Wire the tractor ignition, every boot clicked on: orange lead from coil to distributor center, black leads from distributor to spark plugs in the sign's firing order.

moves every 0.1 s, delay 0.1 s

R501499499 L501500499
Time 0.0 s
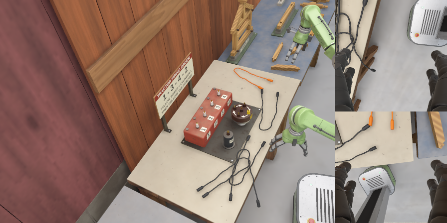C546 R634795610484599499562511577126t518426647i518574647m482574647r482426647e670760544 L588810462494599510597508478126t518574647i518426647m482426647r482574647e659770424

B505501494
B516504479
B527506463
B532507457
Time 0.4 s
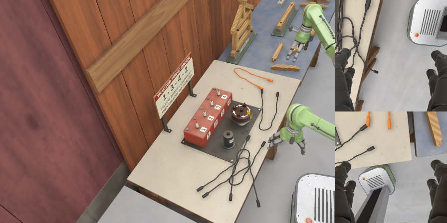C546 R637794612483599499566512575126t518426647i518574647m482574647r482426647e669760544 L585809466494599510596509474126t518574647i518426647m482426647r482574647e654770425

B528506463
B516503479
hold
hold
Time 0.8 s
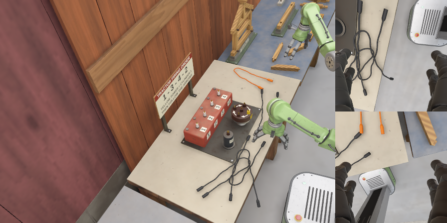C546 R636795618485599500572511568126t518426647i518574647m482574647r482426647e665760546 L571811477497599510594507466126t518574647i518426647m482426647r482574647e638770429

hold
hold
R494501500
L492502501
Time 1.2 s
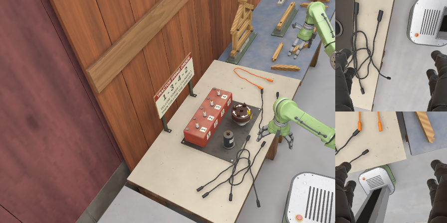C546 R641794617483599501572512568126t518426647i518574647m482574647r482426647e666759546 L576810476495599511594509466126t518574647i518426647m482426647r482574647e639769429

hold
hold
hold
hold
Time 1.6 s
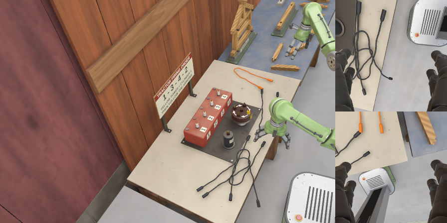C546 R638795617484599500572511568126t518426647i518574647m482574647r482426647e665760547 L573810476496599510594508466126t518574647i518426647m482426647r482574647e638770429

R502502499 L502502499
R500508499e500509500 L500509499e499509501
R498515499e500516500 L499516500e500516500
R499522499e500521500 L499522500e500520500
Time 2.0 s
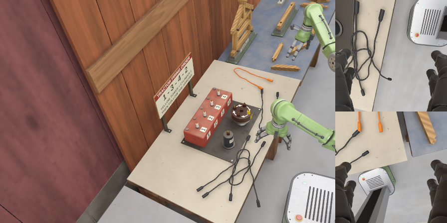C546 R639797617484599501572511568126t518426647i518574647m482574647r482426647e666761546 L574813476495599511594508466126t518574647i518426647m482426647r482574647e639771429

R500525500e500523500 L500524499e500522500
R501523499e500523500 L501523498e500523500
R501521499e500522500 L501522499e500523500
R501521499e500522500 L501521499e500522500
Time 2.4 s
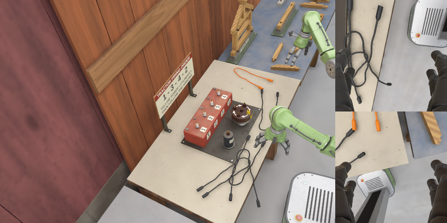C546 R639808617484599501572511569126t518426647i518574647m482574647r482426647e665771546 L574823476495599510594508466126t518574647i518426647m482426647r482574647e639781429

R501521499e500522500 L500521499e500522500
R501521499e500522500 L500521499e500522500
R500521499e500521500 L500521499e500522500
R500519499e500520500 L501520499e500521500
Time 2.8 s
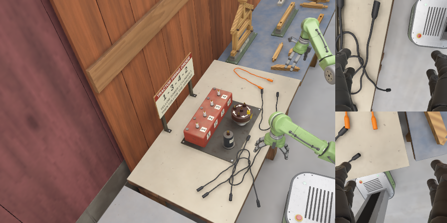C546 R639818617484599501572511568126t518426647i518574647m482574647r482426647e666781546 L574833476495599511594508466126t518574647i518426647m482426647r482574647e639791429

R501514499e500517501 L501515499e499518500
R501507499e500510501 L501508499e499511500
hold
hold
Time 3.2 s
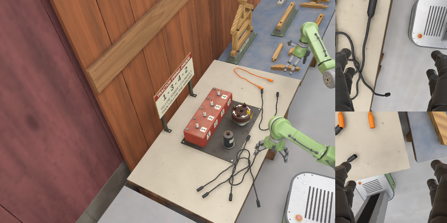C546 R639823617484599501572511568126t518426647i518574647m482574647r482426647e665788546 L574839476495599511594508466126t518574647i518426647m482426647r482574647e639798429

hold
hold
R490502498t500503500i500497500m500497500r500503500
R478506498499501500500t500509500i500491500m500491500r500509500
R469510498498502500500t500512500i500488500m500488500r500512500
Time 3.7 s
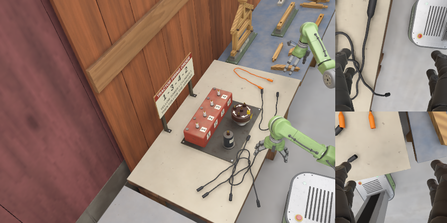C546 R637824617484599501572511568126t518427647i518573647m482573647r482427647e665788547 L574839476495599511594508466126t518574647i518426647m482426647r482574647e639798429

R464513498497503500500t500510500i500489500m500489500r500511500
R460516497497503499500t500507500i500489500m500489500r500511500
R457517497497504499500t500506500i500489500m500489500r500511500e482506511
R456516497499503499500t500505500i500489500m500489500r500511500e481508511 Le499501500
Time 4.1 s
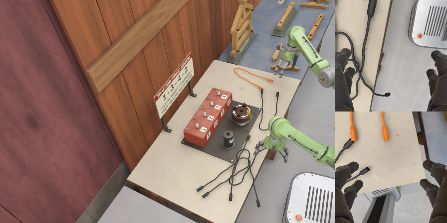C546 R622830617485599497575513565103t518440647i518559647m482559647r482441647e660789551 L574839476495599511594508466126t518574647i518426647m482426647r482574647e639798429

R455515497501502499500t500506500i500489500m500489500r500511500
R455512496503502498500t500507500i500489500m500489500r500511500
R457511496503501497500t500508500i500489500m500489500r500511500
R461509496503501496500t500509500i500489500m500489500r500511500
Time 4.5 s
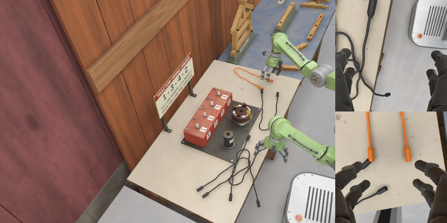C546 R602837617488599497578511562082t518448647i518545647m482545647r482455647e650791556 L574839476495599510594508466126t518574647i518426647m482426647r482574647e639798429

R466508497503501494500t500509500i500488500m500488500r500512500
R474510497502500494500t500509500i500488500m500488500r500512500
R483510498501500495500t500509500i500487500m500487500r500513500
R492506499t500512500i500493500m500493500r500507500
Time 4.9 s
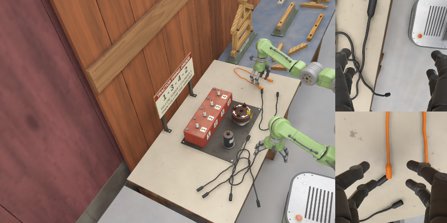C546 R587841616498600500579502562057t518459647i518532647m482532647r482468647e639789559 L574839476495599511594508466126t518574647i518426647m482426647r482574647e639798429

Rt500512499i500494499m500494499r500506499
Rt500513499i500496499m500496499r500504499 L501499499
Rt500503499i500492498m500492498r500508498
R501499499t500510496i500479493m500479493r500521493
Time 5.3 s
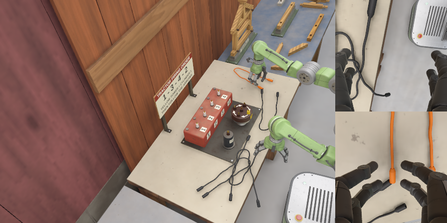C546 R584843616500600500579500561034t518473646i518523646m482523646r482477646e637788560 L574839476495599511594508466126t518574647i518426647m482426647r482574647e639798429

Rt500503500i500500501m500500501r500500501
Rt500508499i500493498m500493498r500507498
R501499499t500515496i500485493m500485493r500515493
Rt500499502i500507502m500507502r500493502
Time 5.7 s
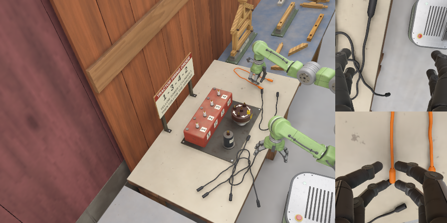C546 R584843616500600500579500561018t518480645i518514645m482514645r482486645e637788560 L574839476495599511594508466126t518574647i518426647m482426647r482574647e639798429

Rt500494503
hold
hold
R501503499t500499500
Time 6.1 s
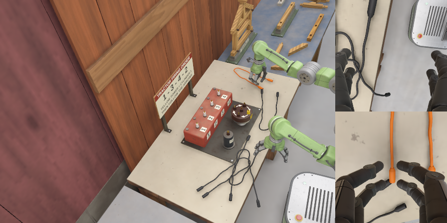C546 R585843616500600500579500561023t518480647i518519646m482519646r482481646e637788560 L574839476495599511594508466126t518574647i518426647m482426647r482574647e639798429

R501506499
R501504499
R500500499
hold
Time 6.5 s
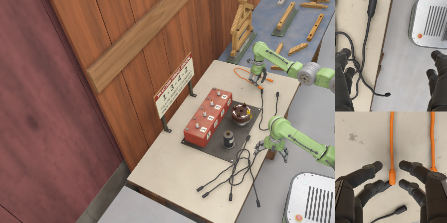C546 R585845616500600500579500561026t518479647i518521647m482521647r482479647e638789560 L574839476495599511594508466126t518574647i518426647m482426647r482574647e639798429

hold
R501506500500501499500
R501513501
R501517501
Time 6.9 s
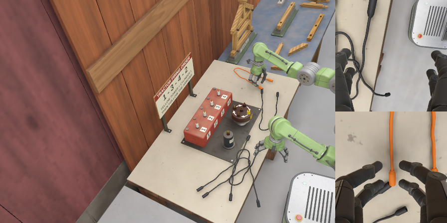C546 R585847616501600500579500561026t518479647i518521647m482521647r482479647e637789560 L574839476495599511594508466126t518574647i518426647m482426647r482574647e639798429

R501516500501500501500
R501511499
R501506499
R501502499
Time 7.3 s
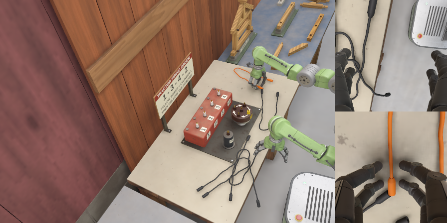C546 R585853616500600500579500561026t518479647i518521647m482521647r482479647e638792560 L574839476495599511594508466126t518574647i518426647m482426647r482574647e639798429

hold
hold
Rt500503500i500497500m500497500r500503500
Rt500505500i500495500m500495500r500505500
Rt500505500i500495500
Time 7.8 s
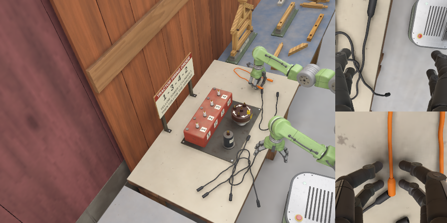C546 R585853616500600501579500561024t518480647i518520647m482520647r482480647e638792560 L574839476495599511594508466126t518574647i518426647m482426647r482574647e639798429

Rt500505500i500495500m500495500r500505500
Rt500505500i500495500m500495500r500505500
Rt500505500i500495500m500495500r500505500
Rt500505500i500495500m500495500r500505500
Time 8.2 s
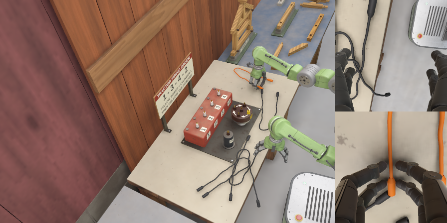C546 R585853617500600501579500561011t518487647i518514647m482515647r482485647e638792560 L574839476495599511594508466126t518574647i518426647m482426647r482574647e639798429

Rt500505500i500494500m500498500r500502500
Rt500505500i500494500m500500499r500500499
Rt500506500i500494500r500500499
Rt500507500i500493500
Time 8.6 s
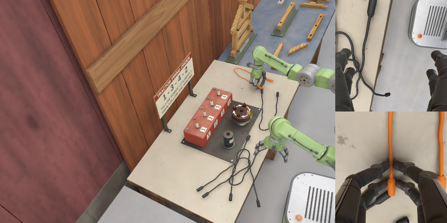C546 R585853617500600501579500561003t518491647i518510647m482515647r482486647e638792560 L574839476495599511594508466126t518574647i518426647m482426647r482574647e639798429

Rt500503499i500495499
Rt500514493i500481491m500484494r500516494
Rt500525485i500466479m500469484r500530484
Rt500533479i500457468m500460475r500539475
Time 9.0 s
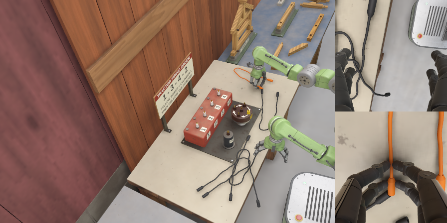C546 R585853617500600501579500561002t518492648i518510648m482513646r482488646e638792560 L574839476495599511594508466126t518574647i518426647m482426647r482574647e639798429

Rt500532479m500462476
Ri500457469r500537476
Rt500528483i500461474m500467481r500533481
Rt500524486i500466479m500472485r500527485
R500501499t500520490i500472485m500478490r500522490
R495492502501499502500t500516492i500478489m500484493r500516493
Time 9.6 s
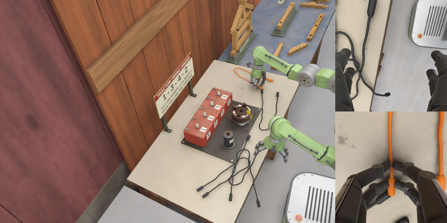C546 R585853617500600501579500561002t518492648i518510648m482512645r482489645e638792560 L574839476495599511594508466126t518574647i518426647m482426647r482574647e639798429

R489482506503498504500t500513494i500482492m500488496r500512496
R484472508507497508500t500510496i500486494m500493498r500506498
R481469507509495511500t500511495
R482470504509494513500t500512495i500484493m500493497r500506498
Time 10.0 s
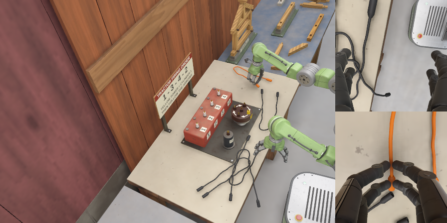C546 R579844620491599508577502564002t518492648i518510648m482509645r482492645e637791560 L574839476495599510594508466126t518574647i518426647m482426647r482574647e639798429

R484474500508493515500t500513494i500483492m500491496r500507497
R486477497507493516500t500514494i500482492m500490496r500509496
R488479495507493516500t500515493i500480491m500489495r500510495
R490482493506493516500t500516493i500479490m500487494r500511495
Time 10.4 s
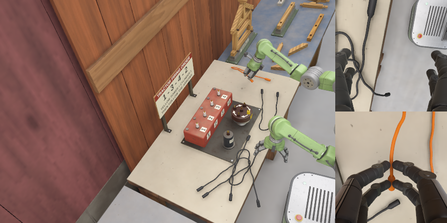C546 R571833620469593518569509572002t518492648i518510648m482509645r482492645e641793556 L574839476495599511594508466126t518574647i518426647m482426647r482574647e639798429

R492484491505493517500t500517492i500478489m500486493r500513494
R493485489505493517500i500476488m500485492r500514493
R495486488505493516500t500518491i500475487m500484492r500515492
R496487486505493516500t500516493i500479490m500491496r500508496
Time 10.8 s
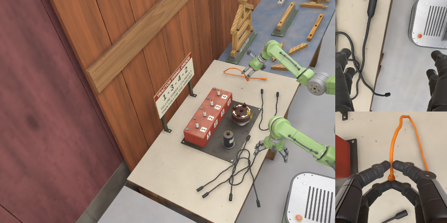C546 R566826617445581521557518580002t518492648i518510648m482506644r482495644e649799549 L574839476495599511594508466126t518574647i518426647m482426647r482574647e639798429

R496488485505493517500t500517492i500478489m500490496r500509496
R497489484505493517500i500476488m500489495r500510495
R498490482505493517500t500518491i500475487m500487494r500512494
R499490480504493517500t500515492i500479490m500491496r500508496
